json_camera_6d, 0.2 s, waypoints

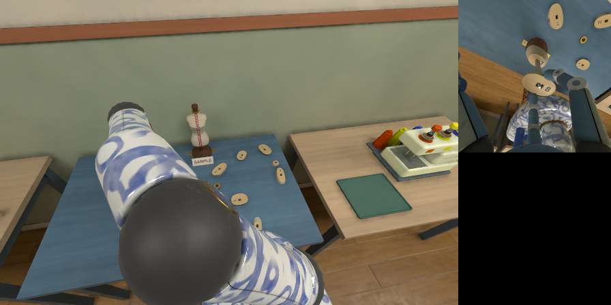R -205 101 587, 1 67 74, 99 -13 9, 96, tips 0 -111 127, 26 12 149, -26 12 149. Base. Camera 802, 0 -66 -76
{"arm": {"position": [-0.205, 0.101, 0.587], "rotation": [-0.156, -0.729, 0.666, 0.988, -0.125, 0.094], "gripper": 0.096, "thumb": [0.000, -0.111, 0.127], "index": [0.026, 0.012, 0.149], "middle": [-0.026, 0.012, 0.149]}, "base": [0.000, 0.000, 0.000]}

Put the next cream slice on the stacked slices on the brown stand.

{"arm": {"position": [-0.206, 0.122, 0.610], "rotation": [-0.145, -0.737, 0.660, 0.965, -0.252, -0.070], "gripper": 0.082, "thumb": [0.000, -0.111, 0.127], "index": [0.015, 0.011, 0.146], "middle": [-0.015, 0.010, 0.146]}, "base": [0.000, 0.000, 0.000]}
